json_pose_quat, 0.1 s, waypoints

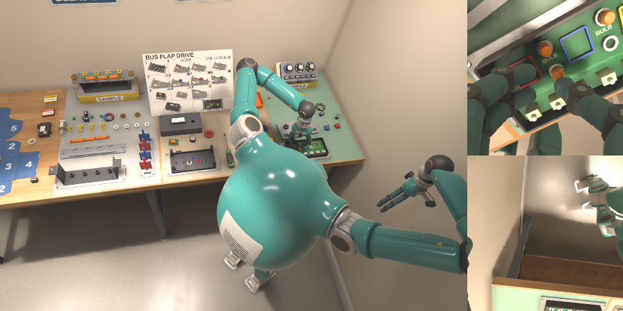R 290 -300 245, 0 0 -100, -93 36 0, 126, tips 0 -75 146, 12 74 147, -12 74 147. L 343 157 56, 6 -9 -99, 46 -88 11, 15, tips 0 17 146, 12 -16 147, -12 -15 146. Base. Camera -530 -185 1217, 43 35 -83, 72 -68 8
{"right": {"position": [0.290, -0.300, 0.245], "rotation": [0.002, 0.565, -0.825, 0.000], "gripper": 0.126, "thumb": [0.000, -0.075, 0.146], "index": [0.012, 0.074, 0.147], "middle": [-0.012, 0.074, 0.147]}, "left": {"position": [0.343, 0.157, 0.056], "rotation": [0.053, 0.970, 0.237, 0.019], "gripper": 0.015, "thumb": [0.000, 0.017, 0.146], "index": [0.012, -0.016, 0.147], "middle": [-0.012, -0.015, 0.146]}, "base": [0.000, 0.000, 0.000]}

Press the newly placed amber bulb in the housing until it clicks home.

{"right": {"position": [0.290, -0.301, 0.245], "rotation": [-0.001, 0.563, -0.827, -0.001]}, "left": {"position": [0.342, 0.161, 0.050], "rotation": [0.090, 0.967, 0.237, 0.021], "middle": [-0.012, -0.015, 0.147]}}
